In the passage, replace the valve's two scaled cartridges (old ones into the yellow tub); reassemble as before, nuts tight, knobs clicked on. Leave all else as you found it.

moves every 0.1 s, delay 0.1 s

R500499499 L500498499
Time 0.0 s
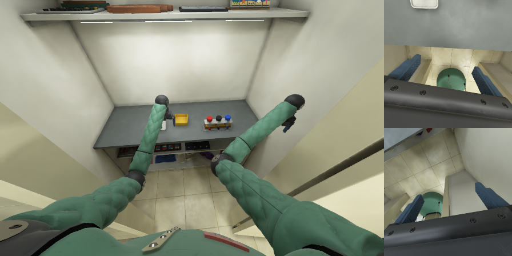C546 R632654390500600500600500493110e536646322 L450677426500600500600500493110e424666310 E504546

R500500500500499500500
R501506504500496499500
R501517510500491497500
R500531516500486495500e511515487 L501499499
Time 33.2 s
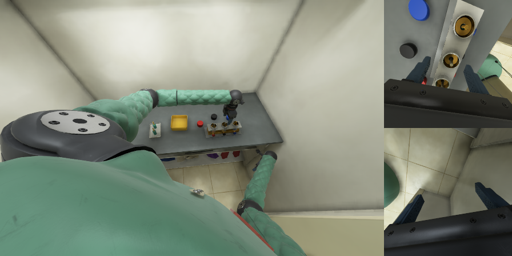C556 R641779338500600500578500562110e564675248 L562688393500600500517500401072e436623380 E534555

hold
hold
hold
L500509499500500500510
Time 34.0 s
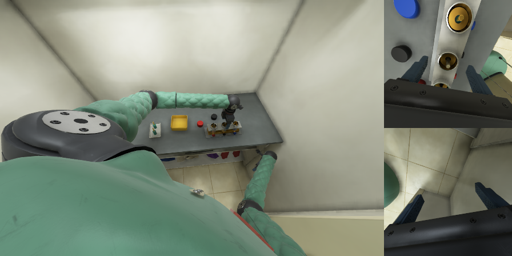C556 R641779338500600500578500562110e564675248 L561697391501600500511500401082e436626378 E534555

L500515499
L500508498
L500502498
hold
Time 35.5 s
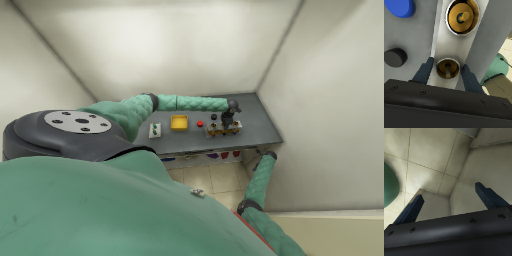C556 R641779338500600500578500562110e564675248 L561700391501600500511500401059e436626378 E534555

L499460503500497500500
L496466510500493500500e500487509
L490480522500489501500
L486495536500487500500
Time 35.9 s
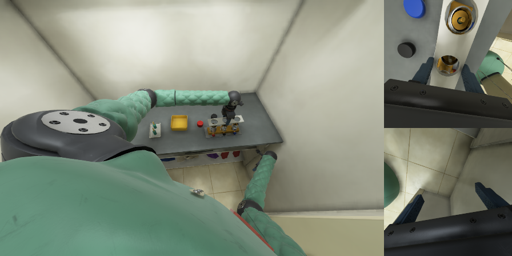C556 R641779338500600500578500562110e564675248 L560686393501600500516500401059e434622380 E534555

L482509545500487500500
L481516546501487500500
L482520546501486500500
L483522544501486500500
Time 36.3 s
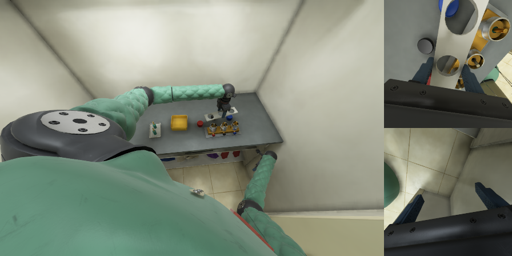C556 R641779338500600500578500562110e564675248 L552690413500600500537500407059e430621380 E534555

L483524542501486500500
L483525542501486500500
L483527540500486500500e515505499
L484529540500486500500e519505499
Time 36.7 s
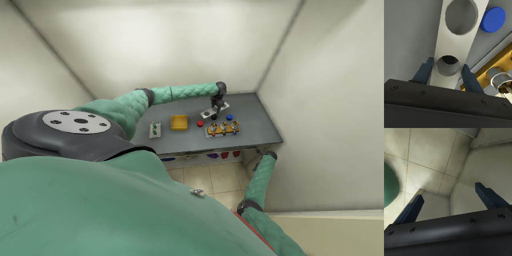C556 R641779337500600500578500562110e564675248 L545701432500600500556500417059e432622379 E534555

L486527535501487500500
L490524525501487500500
L494516514501489500500
L497506505
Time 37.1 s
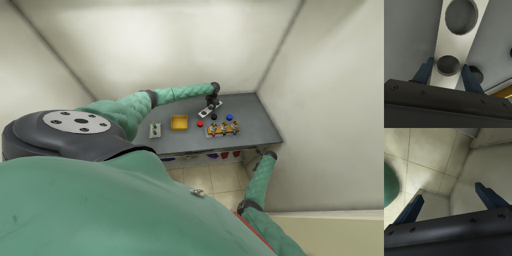C556 R641779337500600500578500562110e564675248 L539713445500600499571499430059e436625378 E534555

hold
hold
L501498498
hold
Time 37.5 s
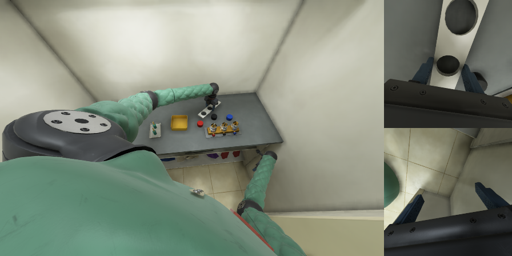C556 R641779337500600500578500562110e564675248 L539714446500600500573500431059e436625378 E534555

hold
L501498499
hold
L501497498
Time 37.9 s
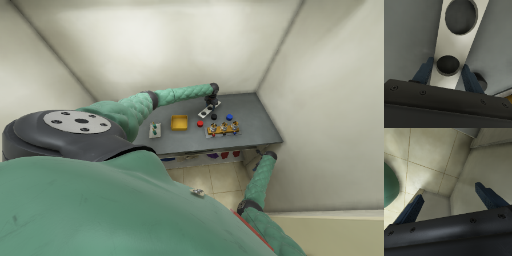C556 R641779337500600500578500562110e564675248 L539715446500600500573500431059e437625378 E534555

hold
hold
L500504499
L500509499
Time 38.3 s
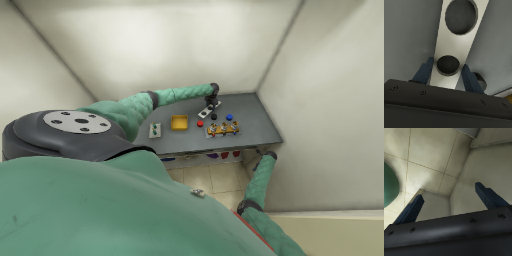C556 R641779337500600500578500562110e564675248 L539715446500600500573500431059e437626378 E534555

L500512498
L500509499
L500505498
hold
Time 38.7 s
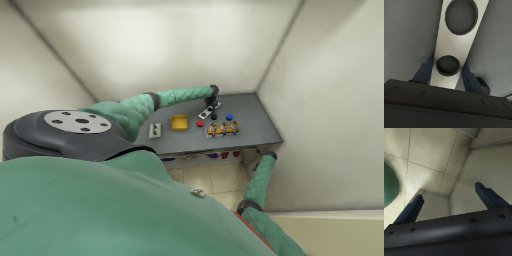C556 R641779337500600500578500562110e564675248 L539720446500600500573500431059e439627377 E534555

hold
hold
L500499499500500500523
hold
hold
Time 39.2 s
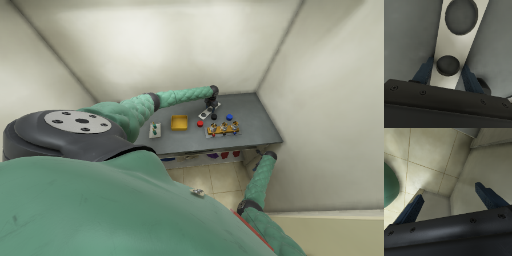C556 R641779338500600500578500562110e564675248 L539720446500600500573500431059e439627377 E534555

hold
hold
hold
L500495498
L500482497500498500500
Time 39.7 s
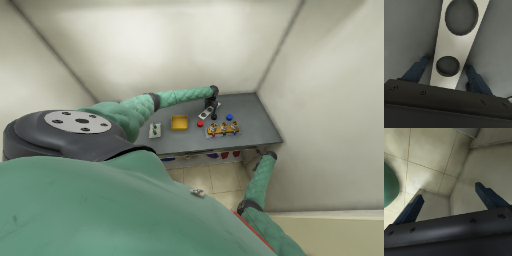C556 R641779337500600500578500562110e564675248 L539720446500600500573500431082e438627377 E534555

L500467494500494500500
L500459482500489500500e489491505
L501461468500484500500
L501464458500482500500
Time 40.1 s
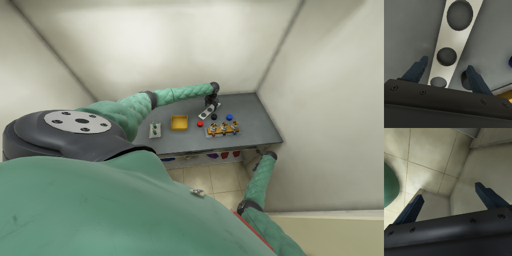C556 R641779337500600500578500562110e564675248 L539707441500600500580500440082e430624378 E534555

L501470452500482500500
L501475449500481501500
L501478449499481501500
L502480448499481500500
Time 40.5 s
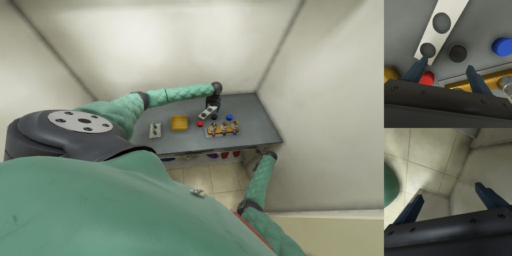C556 R642779338500600500578500562110e565675248 L539695422500600501594500465082e421626375 E534555

L501483448500482500500e492509491
L501485446500482500500e494510491
L501488448499481500500e497513490
L501495456499481500500
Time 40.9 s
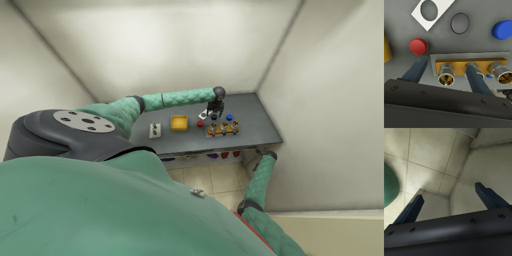C556 R641779338500600500578500562110e565675248 L540689402500600501599500488082e417629372 E534555

L501500467500483500500
L501502482500490500500
L500500494
hold
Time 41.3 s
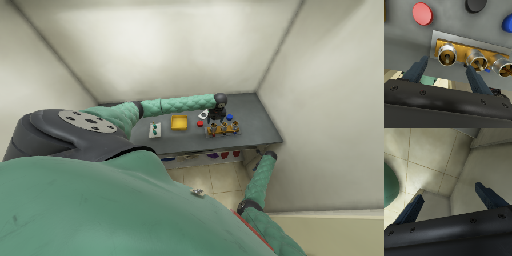C556 R642779338500600500578500562110e565675249 L540688389500600501599500512082e416634367 E534555

hold
hold
hold
hold
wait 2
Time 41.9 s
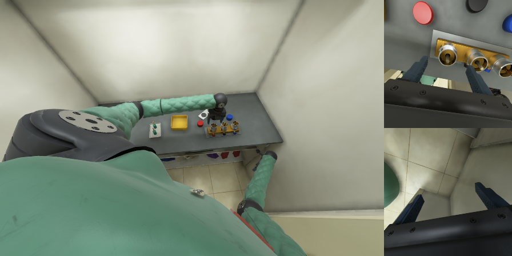C556 R641779338500600500578500562110e565675249 L540688389500600500599500511082e415634367 E534555

L499515498500499500484
L499531498
L500534498
L501527499
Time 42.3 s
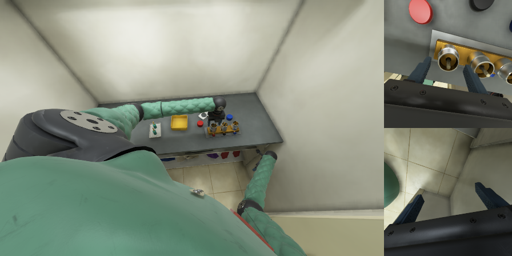C556 R642779338500600500578500562110e565675249 L540699389500600500599500512066e416637365 E534555

L500514499
L500503499
L500498499
hold
L500498499500500500460
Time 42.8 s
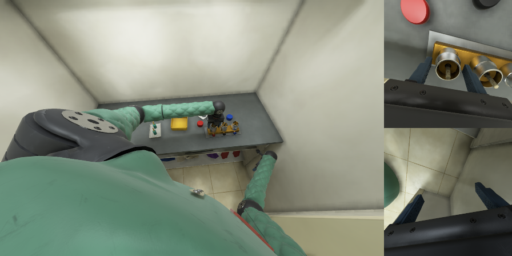C556 R641779338500600500578500562110e565675249 L540703388500600500599500512066e416638364 E534555

L500498499500500500460
L500498499500500500460
L500499499500500500460
L500497499500500500490
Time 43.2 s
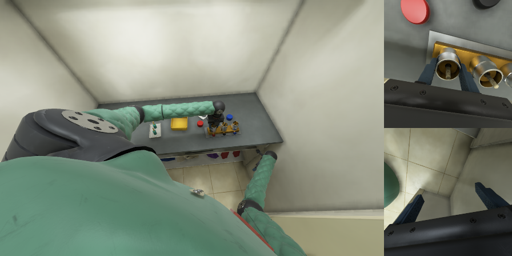C556 R641779338500600500578500562110e565675249 L540703389500600500599500512046e416638364 E534555

L500486499501500500490
L500472499501500500490e503491509
L501458499e503486512
L500452498
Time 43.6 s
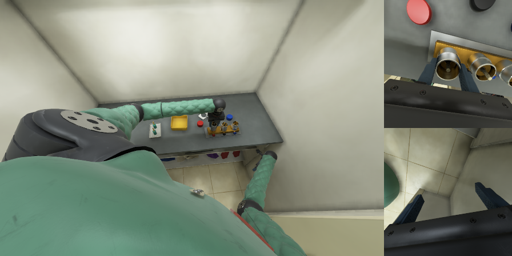C556 R641779338500600500578500562110e565675248 L540693389500600501599500512046e415635366 E534555

L499452498
L495458498
L484475497
L472496495
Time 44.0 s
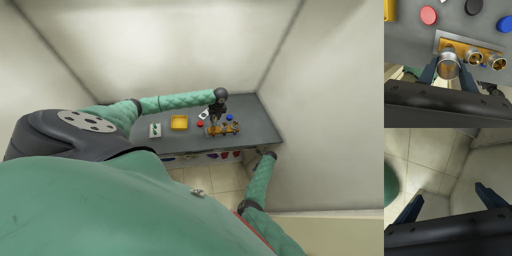C556 R641779338500600500578500562110e565675249 L538677389500600501599500512046e414631369 E534555

L463515495
L461526495
L461532495
L463534495e471494489
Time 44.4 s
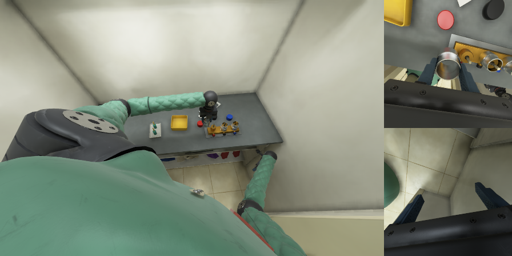C556 R642779338500600500578500562110e565675249 L521687387500600501599500512046e397628364 E534555

L466535495
L469536496
L476533496
L484525497
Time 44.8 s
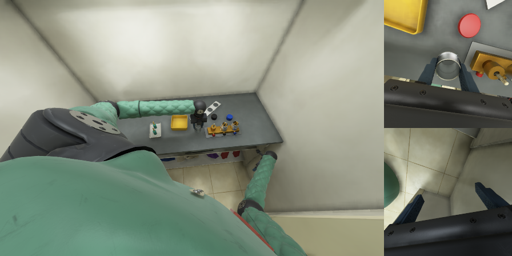C556 R642779338500600500578500562110e566675249 L509700386500600500599500512046e388626360 E534555

L492513498
hold
L500498499
hold
L501499499
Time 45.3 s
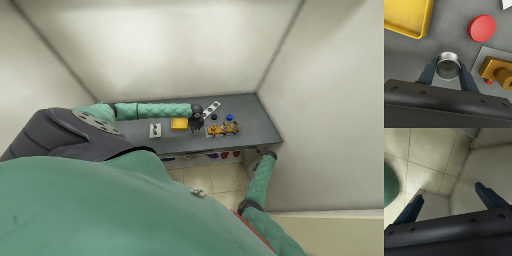C556 R642779338500600500578500562110e566675249 L506706385500600501599500512046e385626357 E534555

L501504499
L500509498
L500512498
L500510499
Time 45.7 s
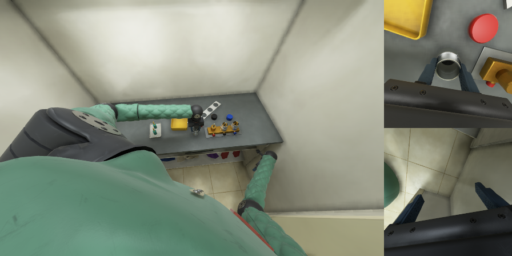C556 R642779338500600500578500562110e566675249 L506710385500600501599500512046e386628357 E534555

L500505499
L500501499
hold
hold
L500498499
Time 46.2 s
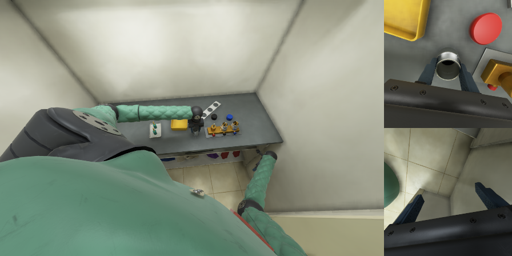C556 R642779338500600500578500562110e566675249 L506711385500600500599500512046e386628356 E534555

hold
hold
hold
L500498498500500500520
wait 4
